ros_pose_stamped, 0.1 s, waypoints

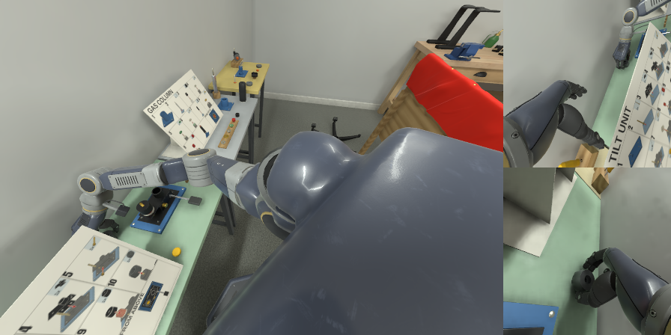R 595 50 23, 14 1 -99, -8 100 0, 50, tips 15 14 124, 24 79 125, 6 79 125, -10 40 66, -22 39 60. L 387 346 324, 0 0 -100, -94 35 0, 96, tips 15 12 123, 21 -106 124, 4 -106 125, -13 -107 122, -28 -104 102. Base. Head -57 50. Camera 75 -63 625, 34 -54 -77, -84 -54 0
right_pose: {position: {x: 0.5949, y: 0.0498, z: 0.0232}, orientation: {x: -0.042, y: 0.997, z: 0.002, w: 0.068}}
right_gripper: {position: 0.0499}
right_thumb: {thumb_x: 0.0151, thumb_y: 0.0143, thumb_z: 0.1244}
right_index: {index_x: 0.0239, index_y: 0.0790, index_z: 0.1254}
right_middle: {middle_x: 0.0063, middle_y: 0.0793, middle_z: 0.1250}
right_ring: {ring_x: -0.0097, ring_y: 0.0401, ring_z: 0.0663}
right_little: {little_x: -0.0215, little_y: 0.0389, little_z: 0.0600}
left_pose: {position: {x: 0.3871, y: 0.3456, z: 0.3244}, orientation: {x: -0.572, y: 0.820, z: 0.000, w: 0.000}}
left_gripper: {position: 0.0960}
left_thumb: {thumb_x: 0.0151, thumb_y: 0.0120, thumb_z: 0.1231}
left_index: {index_x: 0.0211, index_y: -0.1057, index_z: 0.1242}
left_middle: {middle_x: 0.0040, middle_y: -0.1062, middle_z: 0.1253}
left_ring: {ring_x: -0.0125, ring_y: -0.1069, ring_z: 0.1215}
left_little: {little_x: -0.0281, little_y: -0.1044, little_z: 0.1022}
base: {forward: 0.0000, left: 0.0000, turn_left: 0.000}
head: {pan: -1.003, tilt: 0.876}

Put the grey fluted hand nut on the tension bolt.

right_pose: {position: {x: 0.5951, y: 0.0500, z: 0.0234}, orientation: {x: -0.039, y: 0.997, z: 0.002, w: 0.068}}
right_gripper: {position: 0.0388}
right_thumb: {thumb_x: 0.0151, thumb_y: 0.0199, thumb_z: 0.1244}
right_index: {index_x: 0.0239, index_y: 0.0722, index_z: 0.1254}
right_middle: {middle_x: 0.0063, middle_y: 0.0730, middle_z: 0.1250}
right_ring: {ring_x: -0.0097, ring_y: 0.0401, ring_z: 0.0667}
right_little: {little_x: -0.0212, little_y: 0.0389, little_z: 0.0596}
left_pose: {position: {x: 0.3871, y: 0.3458, z: 0.3243}, orientation: {x: -0.572, y: 0.820, z: 0.001, w: 0.002}}
base: {forward: -0.0001, left: 0.0000, turn_left: 0.000}
head: {pan: -0.988, tilt: 0.874}
